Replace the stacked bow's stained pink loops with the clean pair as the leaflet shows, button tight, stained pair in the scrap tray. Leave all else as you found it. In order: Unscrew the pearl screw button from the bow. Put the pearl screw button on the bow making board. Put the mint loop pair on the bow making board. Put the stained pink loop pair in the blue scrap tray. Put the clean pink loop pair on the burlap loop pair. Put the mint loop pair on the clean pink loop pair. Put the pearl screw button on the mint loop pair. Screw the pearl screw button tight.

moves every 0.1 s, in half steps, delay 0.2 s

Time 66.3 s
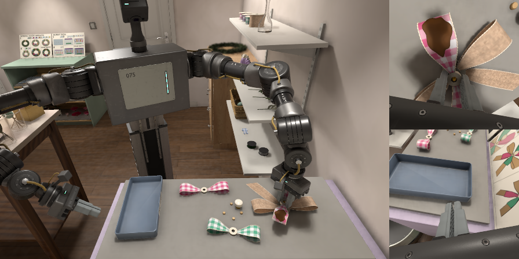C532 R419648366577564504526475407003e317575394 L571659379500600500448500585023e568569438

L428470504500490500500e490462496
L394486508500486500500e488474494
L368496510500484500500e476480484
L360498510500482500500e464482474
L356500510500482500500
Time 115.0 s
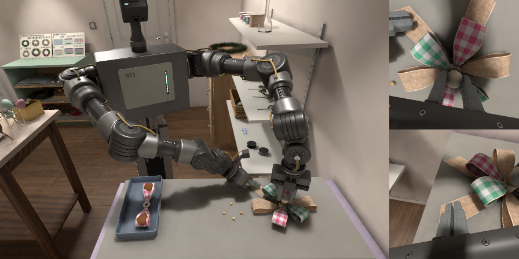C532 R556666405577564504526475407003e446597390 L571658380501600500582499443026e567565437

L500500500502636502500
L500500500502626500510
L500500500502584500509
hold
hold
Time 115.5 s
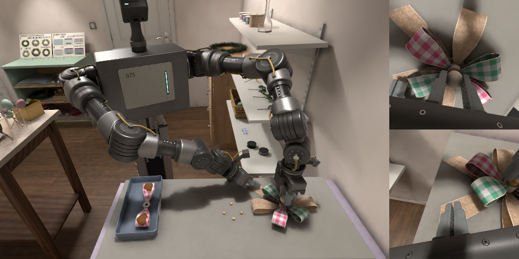C532 R556666405577564504526475407003e446597390 L571658380500600500499500400026e566561436

L502502500500492500500
L500502500500450500500
L500502500500404500500
L500500500500374500500
L502500500500366500500
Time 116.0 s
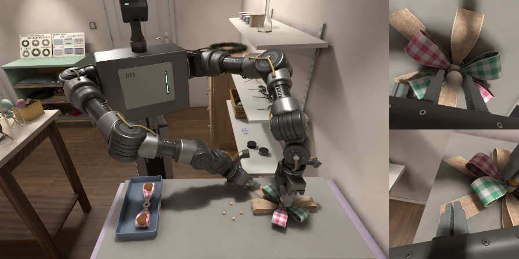C532 R556666405577564504526475407003e446597390 L571658380500600500520500402035e566562437

L500500500500364500500
L500502498500364500500
L500500500500364500500
L502502500500364500500e504516502
L502500500500366500500e498502500
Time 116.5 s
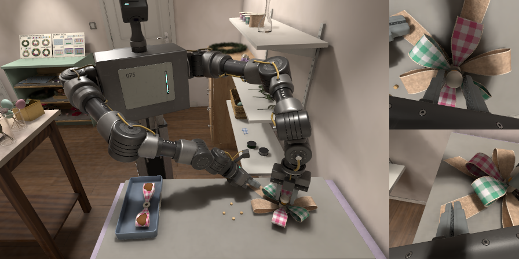C532 R556666405577564504526475407003e446597390 L571658380500600500597500475035e568569438

L500502500502366500500e496498496
L498500498500364500500
L500500498500364500500e500502500
L502500500500364500500e498498500
L500500500500366500500e500492500
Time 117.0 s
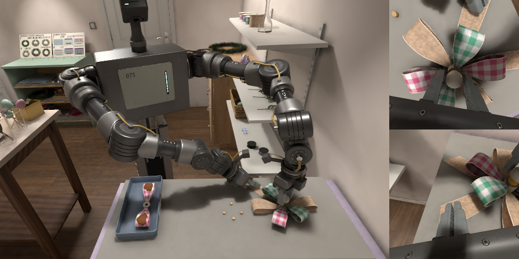C532 R556666405577564504526475407003e446597390 L570658379500600500572500569035e568570437

L498500500500366500500e500500500
L500500500500366500500e498502500
L502502500500366500500e500500500
L502502500500366500500e500498500
L500500500500364500500e500500500
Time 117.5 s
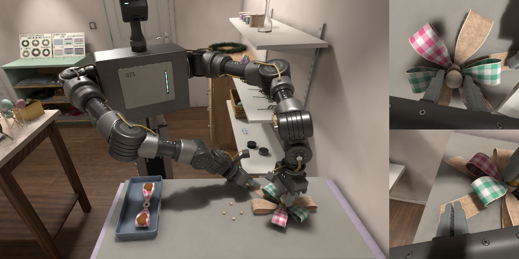C532 R556666405577564504526475407003e446597390 L571658380500600500469500595035e568570438

L500500500500364502500e498498500
L500500500500364500500
L502500498500366500500e500498500
L500502500500366500500e498502500
L500500500500372500485e500496500
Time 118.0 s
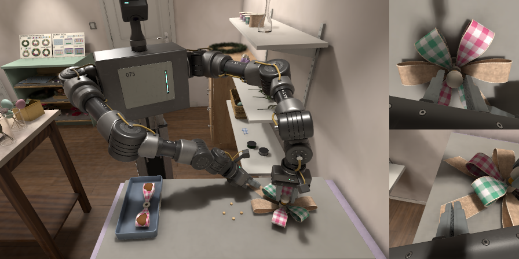C532 R556666405577564504526475407003e446597390 L571658380500600500400500503035e568570438

L500498500500416502500
L500500500500462502500
L500502500
hold
hold
